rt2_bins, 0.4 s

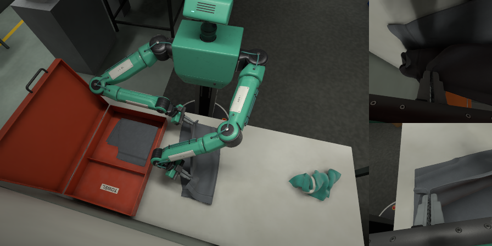R 341 -20 936, 0 76 -65, 100 0 0, 3. L 647 40 897, 16 77 -62, -98 20 0, 3. Base. Camera 834 111 1944, -43 -15 -89, -25 97 -4

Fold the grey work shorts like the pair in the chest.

0 127 119 112 127 128 127 255 128 119 117 140 124 128 255 128 128 128
